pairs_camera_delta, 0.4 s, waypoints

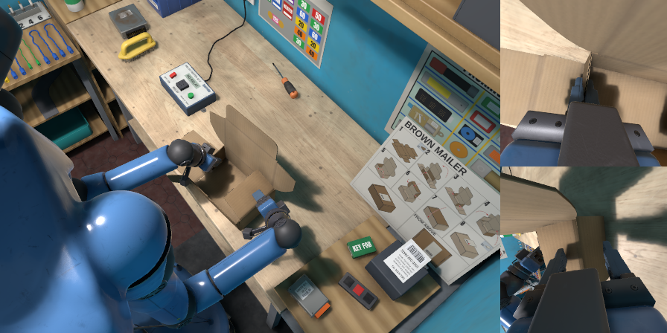R 42 114 1205, -23 -25 94, 54 77 34, 67. L -118 -20 1337, 36 9 93, 73 59 -34, 7. Base. Camera 1188, 0 -50 -87

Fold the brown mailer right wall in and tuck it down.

R: position x=-15 y=-4 z=+28 rotation rx=-11.6 ry=+10.6 rz=-5.7 grip=-23 | L: position x=+0 y=+6 z=+8 rotation rx=-0.4 ry=-0.4 rz=+1.1 grip=-7 | base forward=+0 left=+0 turn_left=+0.0
